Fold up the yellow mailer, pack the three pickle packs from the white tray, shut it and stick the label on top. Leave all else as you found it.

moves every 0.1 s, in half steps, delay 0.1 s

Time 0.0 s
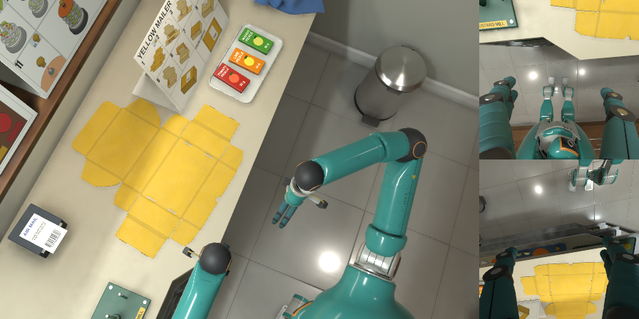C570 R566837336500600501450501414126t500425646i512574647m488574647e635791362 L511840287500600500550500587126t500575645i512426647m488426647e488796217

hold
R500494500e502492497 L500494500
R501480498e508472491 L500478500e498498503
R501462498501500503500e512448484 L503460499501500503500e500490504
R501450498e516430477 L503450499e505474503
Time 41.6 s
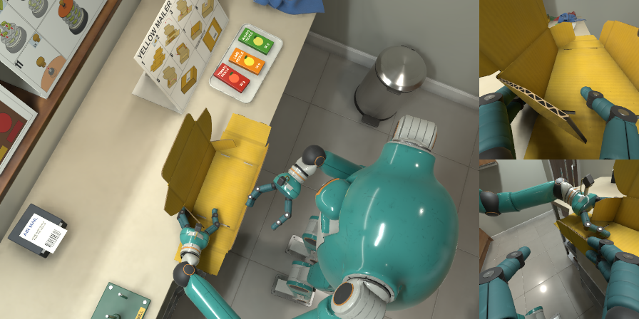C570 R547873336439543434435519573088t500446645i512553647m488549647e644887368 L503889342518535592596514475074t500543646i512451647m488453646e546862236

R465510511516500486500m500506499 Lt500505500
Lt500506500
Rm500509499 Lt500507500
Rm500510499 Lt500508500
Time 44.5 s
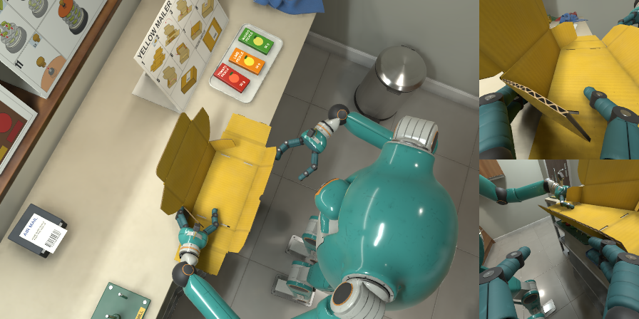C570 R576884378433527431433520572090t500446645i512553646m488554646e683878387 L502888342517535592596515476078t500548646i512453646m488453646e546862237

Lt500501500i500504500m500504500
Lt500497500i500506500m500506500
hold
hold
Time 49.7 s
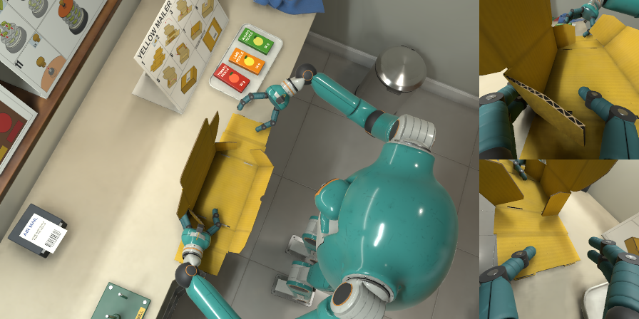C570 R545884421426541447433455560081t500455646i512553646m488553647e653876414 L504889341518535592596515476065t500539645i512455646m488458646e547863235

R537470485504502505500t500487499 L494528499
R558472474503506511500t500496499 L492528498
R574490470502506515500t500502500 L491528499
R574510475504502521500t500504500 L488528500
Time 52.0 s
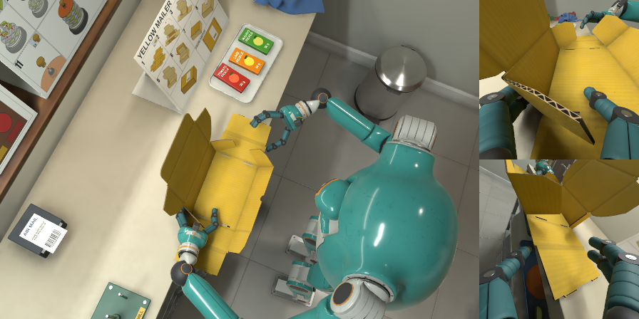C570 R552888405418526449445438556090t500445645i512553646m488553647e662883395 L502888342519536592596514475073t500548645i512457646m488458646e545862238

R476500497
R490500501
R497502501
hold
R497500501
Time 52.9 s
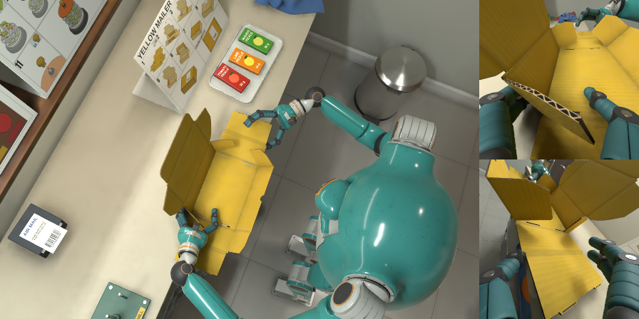C570 R548884406419526448444440557091t500444645i512553646m488553647e659883399 L502888342519536592596514475073t500548645i512457646m488458646e545862238

R490464532491498492500t500502500
R494458545489496491500
R495450535490496489500
R493442515490496489500t500503501
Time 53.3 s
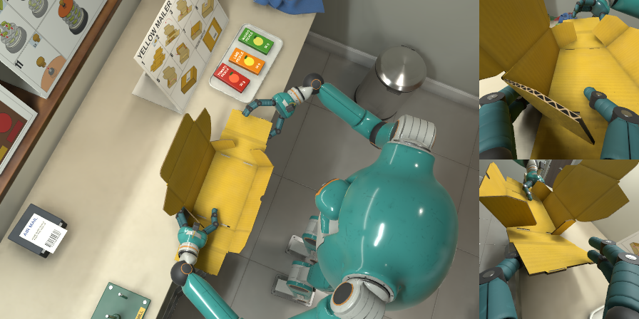C570 R547874413422528444439447559091t500445645i512553646m488553647e654879409 L502888342519536591596514475073t500548645i512457646m488458646e545862238

R487442487488496488500
R480452467489496487500
R475462449489496487500
R471472443487496487500t500501500e463502499
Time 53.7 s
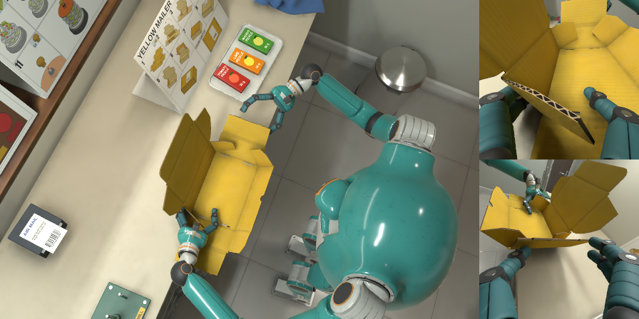C570 R544863407426530440433458561089t500447646i512553646m488553647e649877414 L502888342519536592596514475073t500548645i512457646m488458646e545862238

R469482439487496487500
R471490440488496488500
R482498461
R492502486499500497500t500499499
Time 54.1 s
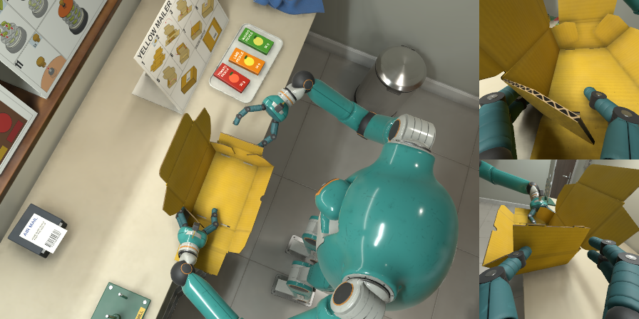C570 R539860395430531436428468562088t500448646i512553646m488553647e643878413 L502888342519536592596514475073t500548645i512457646m488458646e545862238

hold
Rt500498499
hold
R499506506498502499500t500495500i500502500m500502500
R508526537490508494500
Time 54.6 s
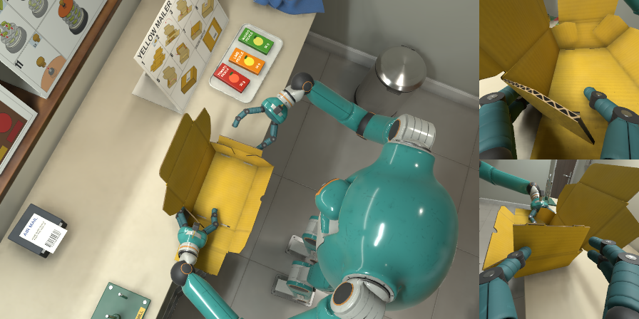C570 R539861395430532436428468562089t500447645i512553646m488553647e643878413 L502888342519536592596514475073t500548645i512457646m488458646e545862238

R518548567481514489500t500494500i500503500m500503500 L495528497
R521570574477520484500t500495500i500503500m500503500
R520580564475520483500t500495500i500503500m500503500
R515570537482514491500t500496500i500503500m500503500 L495530497
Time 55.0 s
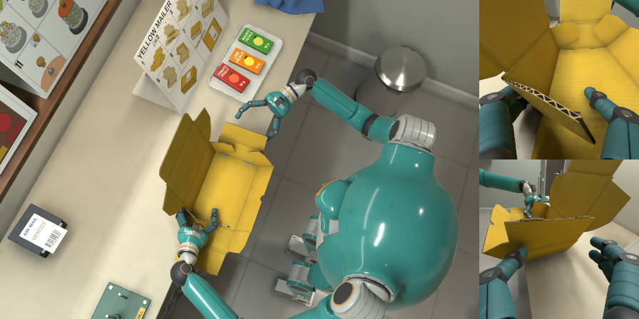C570 R544874409425529440435486575099t500440645i512557646m488557647e650879411 L502888342519536591596513475073t500548645i512457646m488458646e545862238

R515554509490508501500i500503500m500503500
R530542485499504509500t500499500i500503500m500503499 L495530497
R547534468503502514500t500499500i500504500m500504499e549516438 L494530499
R563522450507500516500m500503500e563514426
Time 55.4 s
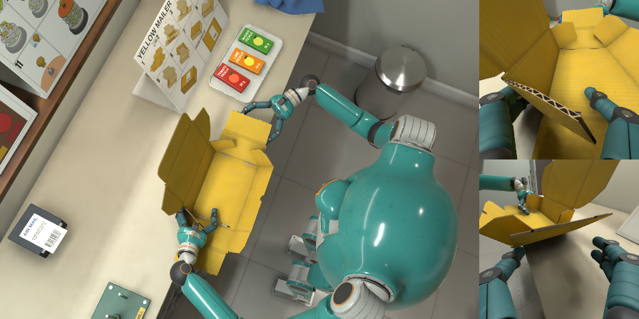C570 R549883409422524442438486577105t500438645i512560647m488560647e658882401 L501889342519535592596513475074t500549645i512457646m488458646e545862238

R570514442505498515500 L495528497
R546508462504498509500
R514502488 L495528497
hold
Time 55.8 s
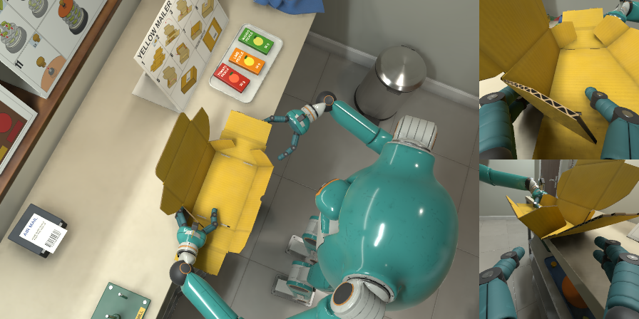C570 R561885399420519442439478576108t500437645i512562647m488562647e669882390 L501888342519536591596513475075t500550645i512457646m488458646e545862238

R495502501498500499500
R494500499
R492496483
R488490469501500503500
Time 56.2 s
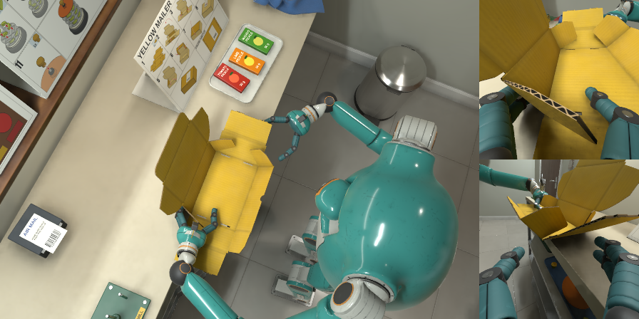C570 R560885398421519442439479577108t500437645i512562647m488562647e668883390 L501888342519536591596513475075t500550645i512457646m488458646e545862238

R487488464505504510500
R487488467510510518500
R487488471514514523500
R486486473515514525500 L495528497497498512500
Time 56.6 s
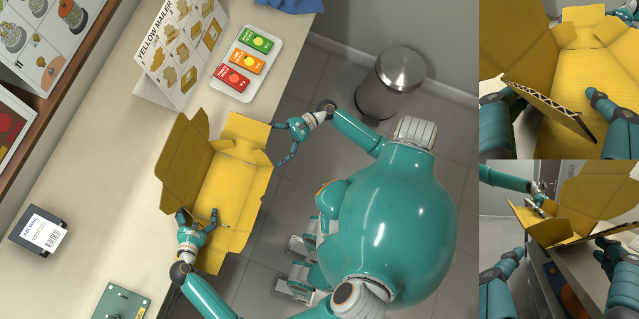C570 R558882391416514447445469578108t500437645i512562646m488562647e670884380 L501888342519536591596513475075t500550645i512457646m488458646e545862238

R482484472516514524500 L498526496500494519500
R474480473519510519500 L500522496505490526500
R469476479517498506500i500499500 L503520495508490533500
R464474485516486493500 L502520497509494536500
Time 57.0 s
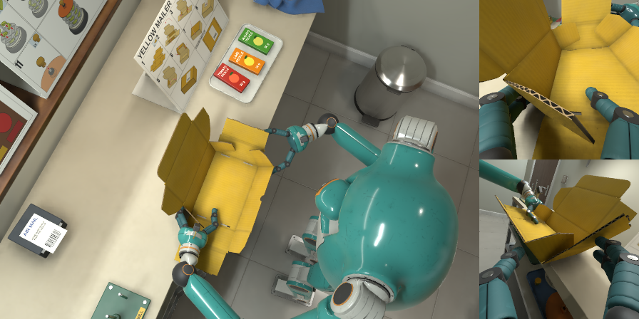C570 R553877385411508454457450575108t500437645i512562646m488562647e668884373 L502887341512533594595523480075t500550645i512456647m488458646e549864235

R461474491514480485500 L501520498509498538500
R459476491515480483500e442504572 L501520498512498538500
R457478490517482484500 L504520498513498536500
R460480490516484486500t500501501 L503518495513500533500
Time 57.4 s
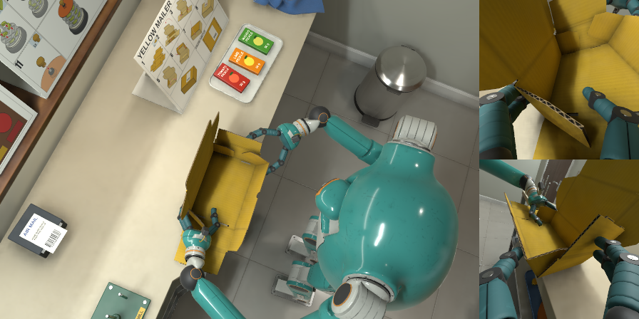C570 R546873383419521445443448564109t500436645i512562646m488562647e656885388 L503886341507526596590540483070t500544645i512455647m488458646e555868235

R474490493511490490500t500502501 L500520496508500526500
Ri500500501 L498522499
hold
hold
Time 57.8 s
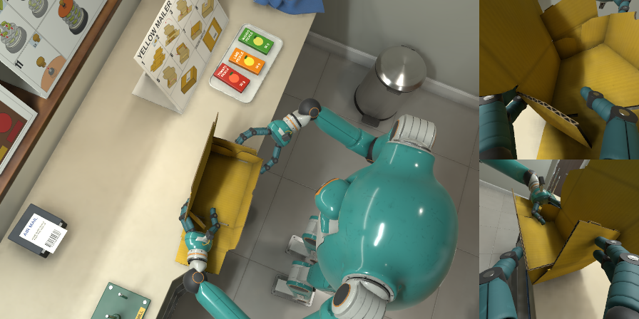C570 R543871382424529442437447557109t500436645i512562647m488562647e651885393 L503885341505521598586548485071t500542645i512450646m488458646e557870235

Rt500502501
R496500500500498500500
R488500497505486499500t500503500i500499500 L497526501
R480502495514474497500 L495528501
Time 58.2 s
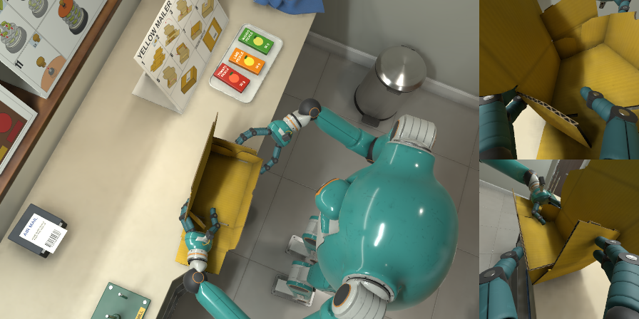C570 R542870382425530441436447555109t500436646i512563647m488562647e649884395 L503885341505521598586548485071t500542645i512450646m488458646e557870235

R474502493519472493500
R473502491520476486500
R474502489523482481500
R475504487525488478500
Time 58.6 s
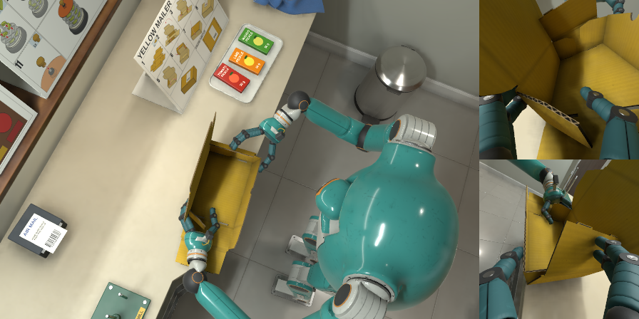C570 R538870380439543433424446535108t500437645i512562647m488562647e637880408 L503885341505521598586548485071t500542645i512450646m488458646e556870236

R475504487527494474500
R475506487527496474500i500499500
R478506487527498474500m500499500
R479508488528498473500
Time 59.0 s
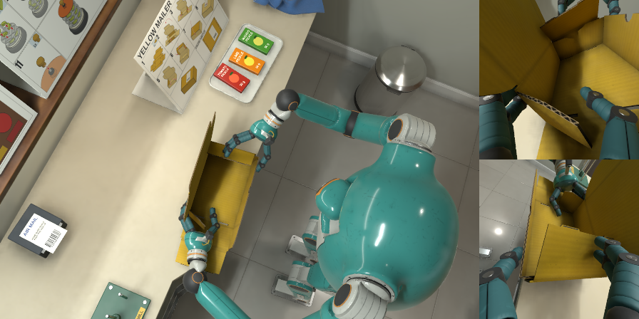C570 R535871378451565442414455522108t500437645i512562647m488563646e624873415 L503885341505521598586548485071t500542645i512450646m488458646e556870236

R479510488528498473500i500501500
R480512490524500475500t500503501e432472503
R487510494515500483500m500498501e458484496
hold
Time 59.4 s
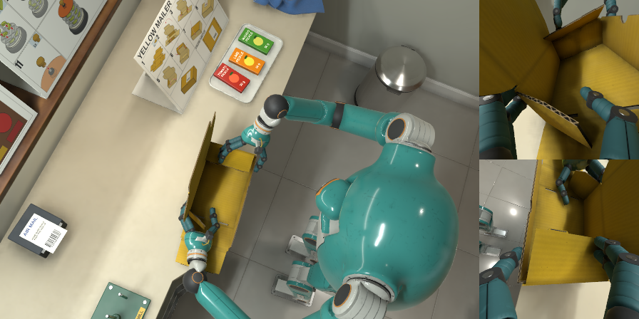C570 R532872376464582456407467515109t500436645i512562647m488563646e612867417 L503885341505521598587548485071t500542645i512450646m488458646e556870236

Rt500503501
R496506500
R494506499502500497500
R489510495510500487500t500504501m500498501e472476511 L495528501
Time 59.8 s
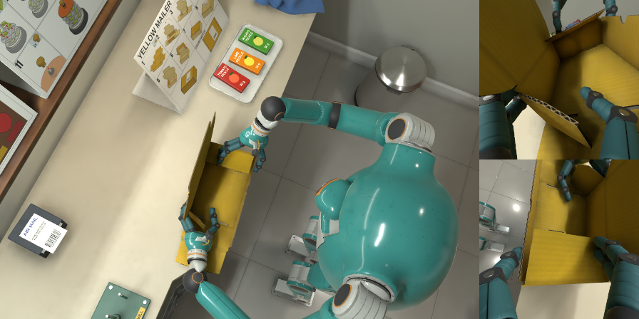C570 R532872376465583457407468514109t500436645i512562647m488563646e611867417 L503885341505521598587548485071t500542645i512450646m488458646e556870236

R483514494518500478500m500498501e449454523
R481516496524500472500e440442522 L492528502
R485518498525500471500m500498500e438442514
R487520499523502470500e441442509
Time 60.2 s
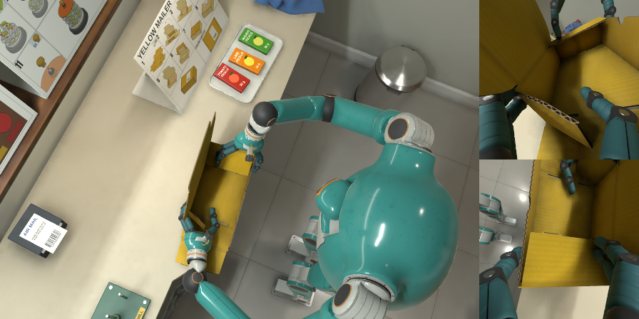C570 R530874375478593471403480511108t500437646i512562647m488562647e599855421 L502885341506521598586548485070t500542645i512451646m488458646e556870236

R491522499523502470500e443446501
R493520503523504470500e447448496
R495522504523506470500e451452492
R498524508520510470500e456454487
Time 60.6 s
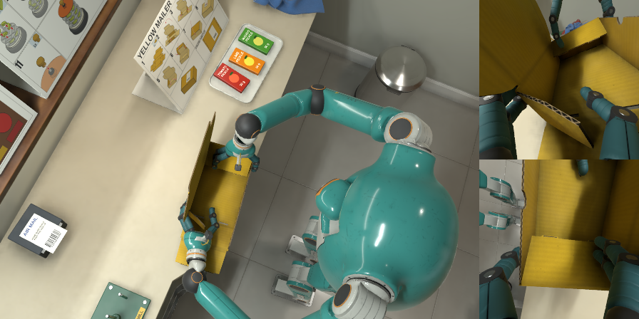C570 R529877376497599488401499512108t500437646i512562647m488562646e588844421 L502885341505520598586548485070t500542645i512451646m488458646e556870236

R500522512519512472500e462458486
R501520517517516473500m500497501e470462489
R504520521515522476500e476470493
R502514515509516485500t500503500e488482497
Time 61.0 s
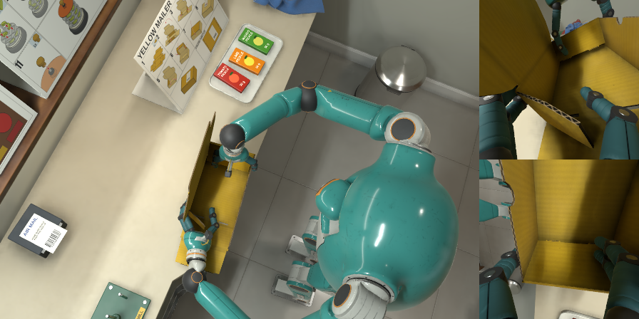C570 R530880378516599501404515524108t500437646i512562647m488563646e581836418 L502885341505520598586548485070t500542645i512451646m488458646e556870236

Rm500496501
Rt500502500
hold
R499506506498498499500
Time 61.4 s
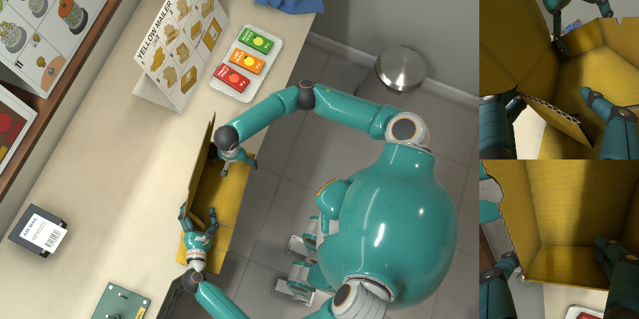C570 R530880379520598504406518529106t500438645i512562647m488562647e580835418 L502885341505520598586548485070t500542645i512451646m488458646e556870236

R508508514497486501500e512486523
R518508525497472505500t500501501m500498501e518470544
R518508528497464505500t500501500i500499500m500498500e520460547
R515510525495462504500t500499500i500498500m500497500e521470539
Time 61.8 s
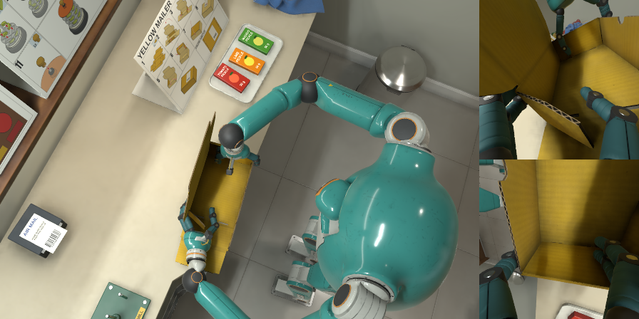C570 R533881383515599506402515511107t500438646i512562647m488563647e583829425 L502885341505520598586548485070t500542645i512451646m488458646e556870236

R507510523494464506500t500504501i500497501m500495501e522484530
R504510521496464507500t500511502i500492502m500490502
R500510519497468505500t500520501i500486501m500483502
R498510515500472504500t500519500i500486501m500483502
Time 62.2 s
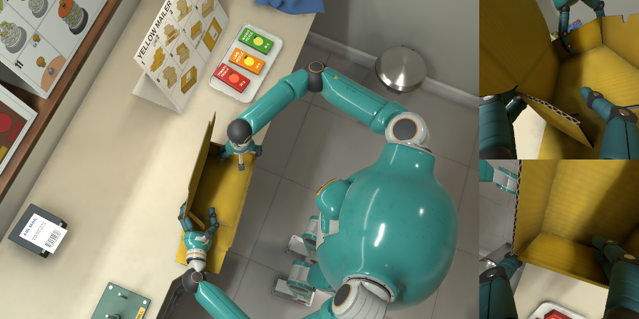C570 R534882387508599507402509485091t500449647i512554648m488559647e587826430 L502885341505520598586548485070t500542645i512451646m488458646e556870236

R497510512501476503500t500515499i500488500m500483501
R495508511502478501500t500509499i500492500m500484501
R494508513502478501500t500508498i500492499m500482500
R493508512502478501500t500501499i500498499m500487500
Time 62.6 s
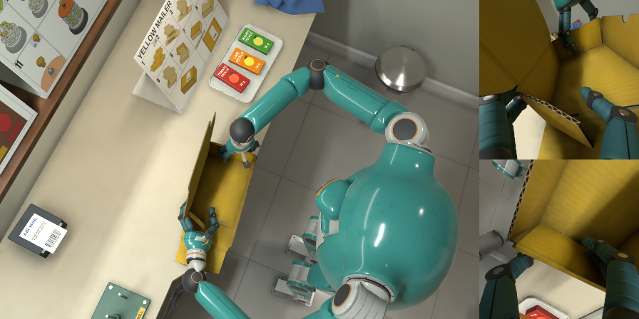C570 R532882389504600509406507467064t500465646i512541648m488551648e587826431 L502885341505520598586548485070t500542645i512451646m488458646e556870236

R493508512502478501500t500489500i500505499m500494499
R493508512502478504500t500489500i500505499m500493499
R493508512502478504500t500490500i500505499m500496499
R491508511502478504500t500498500i500500499m500493499
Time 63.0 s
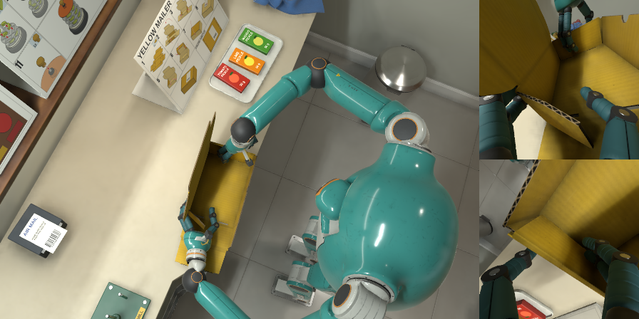C570 R531883391500599511412505452073t500455646i512545647m488547647e588825432 L502885341505520598586548485070t500542645i512451646m488458646e556870236

R490506508504480505500i500499500
R489506507505480508500t500504500i500496500m500498500
R489506507505480508500t500505499i500496500m500496500 L496528500
R490506505505480508500t500511499i500492500m500492500
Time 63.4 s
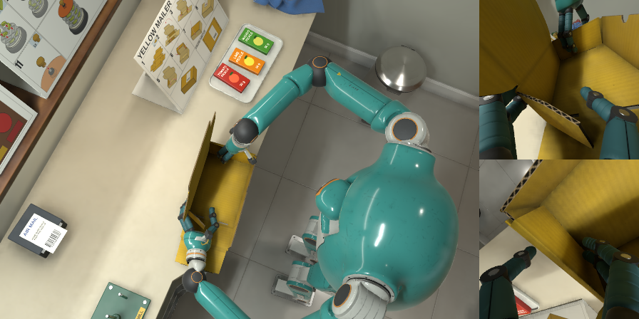C570 R529883392493599514421503439069t500457646i512542647m488545646e589824433 L502885341505521598586548485070t500542645i512451646m488458646e556870236

R491506504505480508500t500516498i500488499m500486500
R491504504505480508500t500515498i500488499m500486499
R491504504505480508500t500508499i500494499m500491499
R491504504505480508500t500498502i500501501m500499500
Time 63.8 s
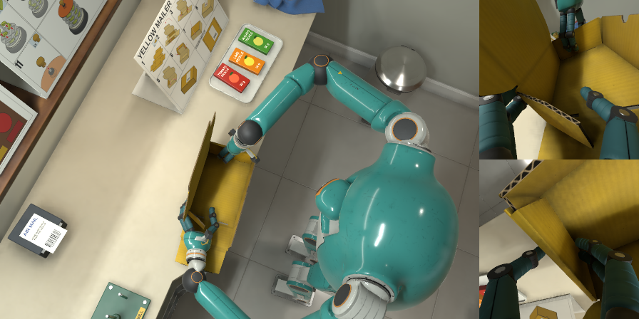C570 R527884393484597516431501427043t500473644i512530646m488536646e590824435 L502885341505520598586548485070t500542645i512451646m488458646e556870236

R491504504505480508500t500493502m500496500
R492504502504482509500t500498501i500501500m500499500
R492504502504482509500t500504500i500497500m500496500
R492504502505482508500t500510498i500493499m500494499
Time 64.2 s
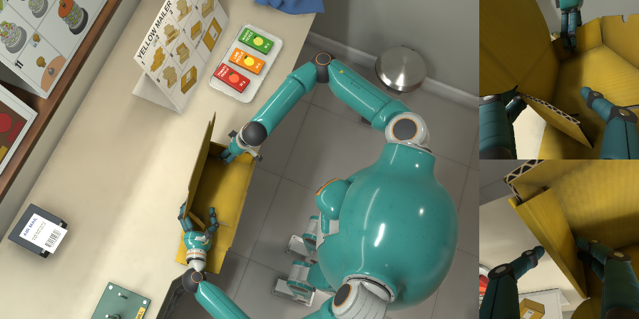C570 R526884393476595517442500418046t500470645i512531646m488536646e592823436 L502885341505521598586548485070t500542645i512451646m488458646e556870236

R493504500505482508500t500515496i500489498m500488498
R493504500504482509500t500514496i500489498m500488498
R495504501504482509500t500513495i500488497m500487497
R495504501504482509500t500504498i500493498m500493498
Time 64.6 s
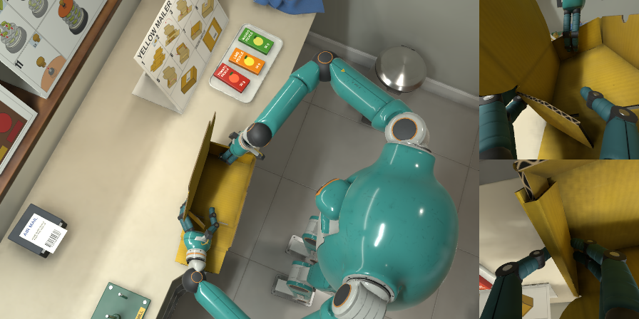C570 R524884393467593516454499411020t500487641i512522645m488526645e594823438 L502885341505520598586548485070t500542645i512451646m488458646e556870236

R494504499504482509500t500507498i500489497m500489498
R494502499504482509500t500502501i500493499m500494500
R496502500505484510500t500506499i500490498m500491499
R496504500504484509500t500503500i500493499m500495499
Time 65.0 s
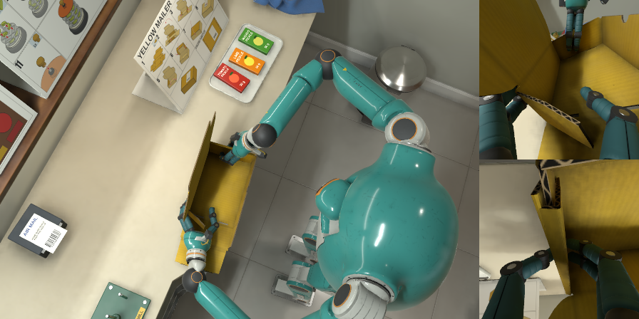C570 R523884392457589515468500405007t500493640i512516644m488518644e596824439 L502885341505521598586548485070t500542645i512451646m488458646e556870236

R495504497500488507500t500504499i500493498m500495499
R496504495499494506500t500505497i500493497m500495498
R494506494499498506500t500511496i500487497m500490498
R495506492497498505500i500488497m500492498
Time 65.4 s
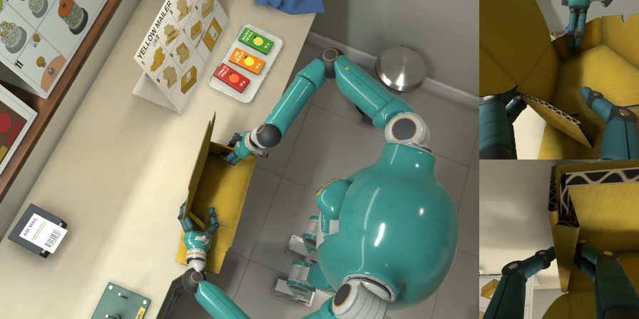C570 R523884392453587513472499404004t500492640i512514644m488514643e598824440 L502885341505521598586548485070t500542645i512451646m488458646e556870236

R494508491497498505500t500512495
R494510491497498505500t500515494i500489496m500493498
R495510490494496506500
R495510490492496505500t500515493
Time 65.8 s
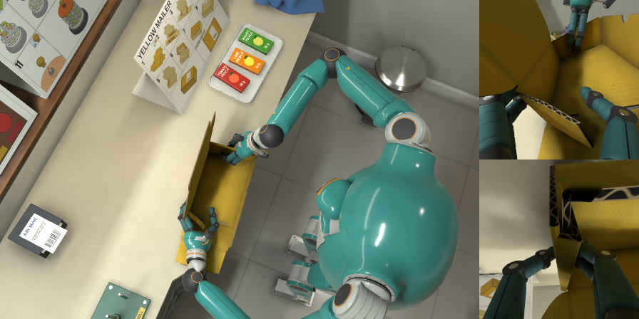C570 R523884391449585511473496404004t500492641i512512644m488513644e600825442 L502885341505521598586548485070t500542645i512451646m488458646e556870236

R495508490487498506500
R494504491481498505500t500514493
R494500491476498504500e524496515
R494494491475498506500t500515493
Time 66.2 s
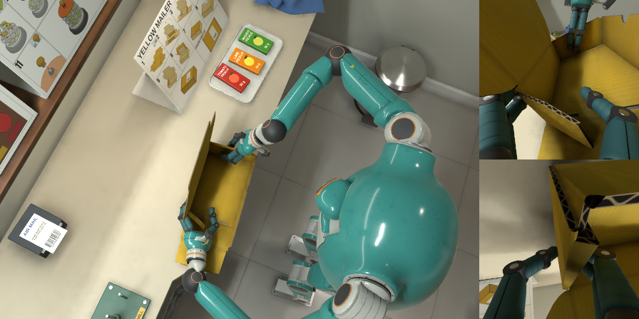C570 R523884392445583499474482405004t500492641i512512645m488514645e605825444 L502885341505521598586548485070t500542645i512451646m488458646e556870236

R494486491475498506500
R494480491477498507500i500491496
R494484491485500505500t500516492i500491497 L496528500
Ri500492497m500491496
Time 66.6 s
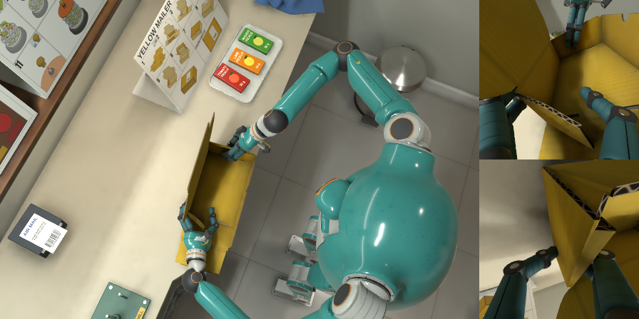C570 R523882391442581490475471408004t500492642i512511645m488515646e611824447 L502885341505520598586548485070t500542645i512450646m488458646e556870236

hold
hold
R492508490492496502500t500511495i500495498m500494497
R487520490485496505500t500507497i500498499m500497498
R490520489474496508500t500505498i500501500m500499499 L497530501
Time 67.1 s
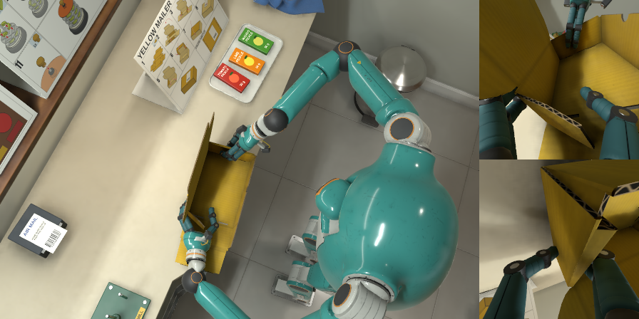C570 R522884392441580486476466409005t500491642i512511645m488515645e612826447 L502885341505520598586549485070t500541645i512450646m488458646e556870236

R495518490468498506500t500504499i500502501m500500499
R496522491474500505500t500502500i500502501m500500499
R497526489485500502500t500501501m500499500
R496528488t500500501i500499499m500499500
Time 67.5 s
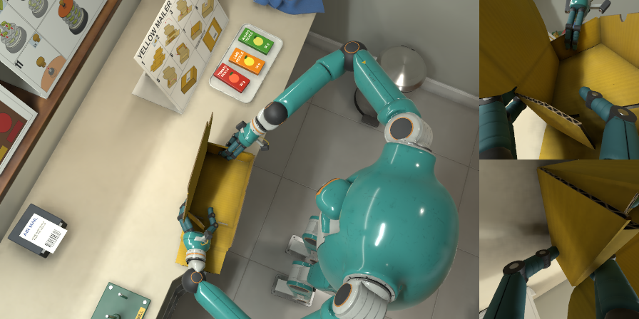C570 R522886392438574474478452415007t500492642i512514646m488519645e618828449 L502885341505521598586549485069t500540645i512450646m488458646e556870236

R497532486t500498502m500498500
R498534487497498498500i500498499
R497536489m500498500
R498536492
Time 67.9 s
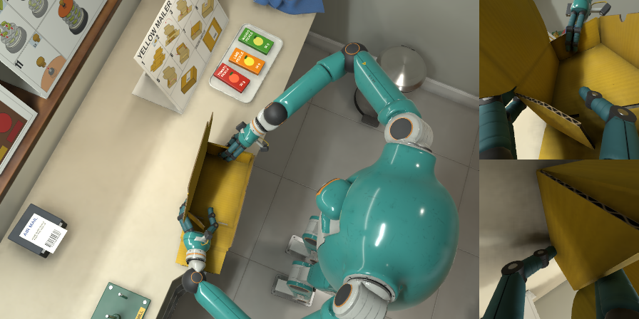C570 R521887391438573473478450416013t500488643i512517646m488519646e617828448 L502885341505521598586549485068t500540645i512450646m488458646e556870236

R498538492
Rt500501501
hold
hold
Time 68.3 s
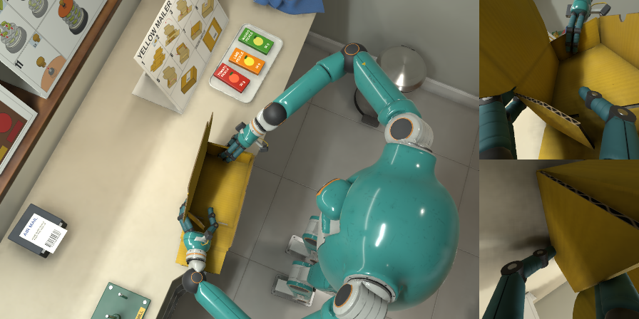C570 R521888391438574473478451416015t500487644i512519646m488519646e617829448 L502886341505521598586549485068t500539645i512449646m488458646e556870236

R500524493503498499500t500507498i500491498m500495498
R500514493505498499500t500514494i500485496m500490496
R498504492507498500500t500519491i500482494m500486494
R498496492507498500500t500517493i500488496m500488496
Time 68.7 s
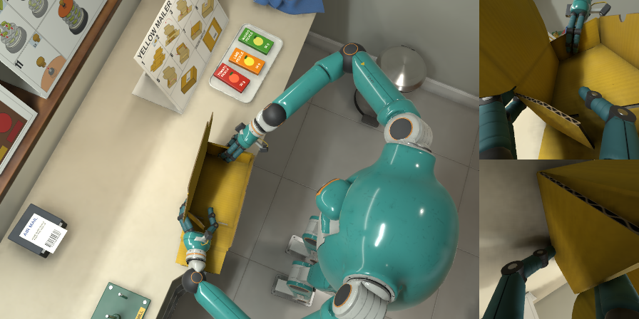C570 R521888391440576476477454414010t500487644i512513645m488517645e615828448 L502886341505521598586549485068t500539645i512449646m488458646e556870236

R496490491509498501500t500512495i500496499m500494498
R496486491509498501500t500508497i500501501m500499500
R496484491509498501500t500503499i500500499
R496484491510498499500t500500499i500500499m500500499
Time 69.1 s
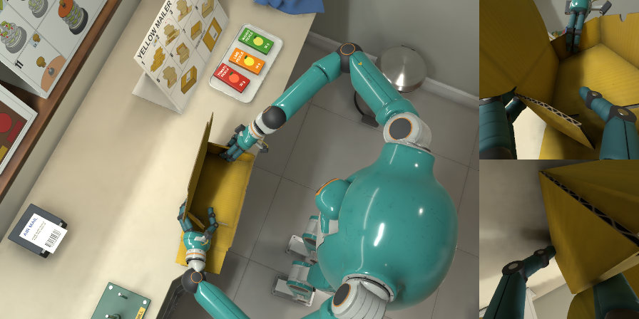C570 R521886391441579482476462411008t500487645i512510644m488514645e613827447 L502885341505521598586549485069t500540645i512450646m488458646e556870236

R496488491513498498500t500499499i500501499m500502499
R495492492514500497500t500502499i500499500m500500499
R496498495512500496500t500502499i500500499m500501500
R497498498512500496500t500496499i500505500m500507501
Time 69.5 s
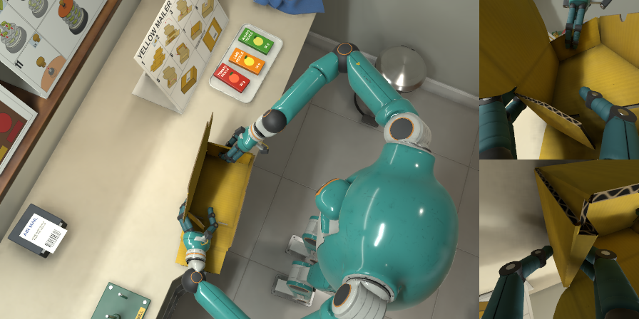C570 R521883390443581490476472407014t500482645i512512644m488515644e609826446 L502885341505521598586549485069t500540645i512450646m488458646e556870236

R497500498508500498500t500493499i500511501m500508502
Rt500491500i500513502
Ri500511502m500504501
Rt500498501i500508502m500502501
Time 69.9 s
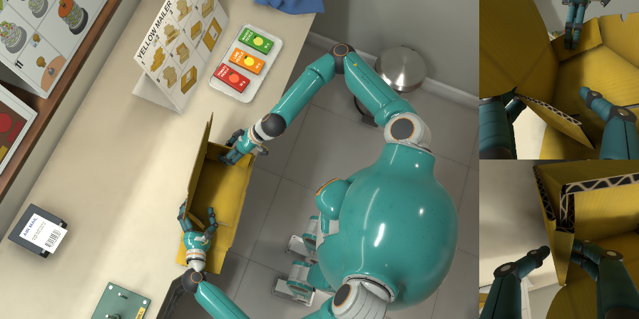C570 R521883389443582493476476406031t500475645i512524646m488522646e607825445 L502885341505521598586549485069t500540645i512450646m488458646e556870236

Rm500502501
Ri500498500
R498506503i500496499
Ri500495499
